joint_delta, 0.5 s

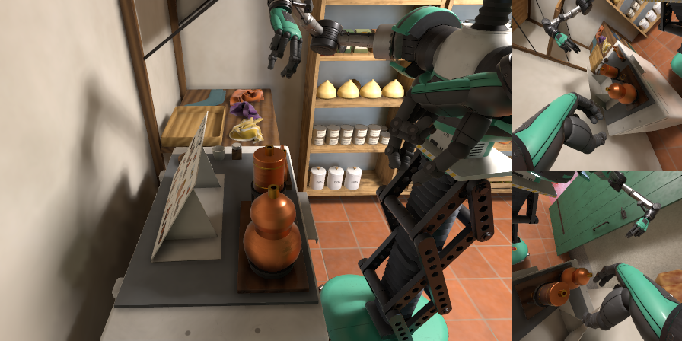R joints 80 47 -50 97 -70 88 117, 459 -124 1325, 35 11 -93, -32 95 -1, 61, tips 15 10 125, 24 85 126, 6 86 125, -10 40 66, -21 39 59. L joints 63 92 -36 102 125 -82 -74, 402 384 1338, 42 5 -90, -13 99 0, 22, tips 15 -28 124, 24 -65 125, 7 -65 125, -10 -40 66, -21 -39 60. Torso joints 426. Base. Camera 654 693 1564, -13 -82 -55, -99 16 0

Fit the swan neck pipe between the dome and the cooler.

R411537484432577634254489t500502500i500493500m500492500r500500500l500500500 L501500501500500499501499t500500500i500500500r500500500l500500500 B500500500
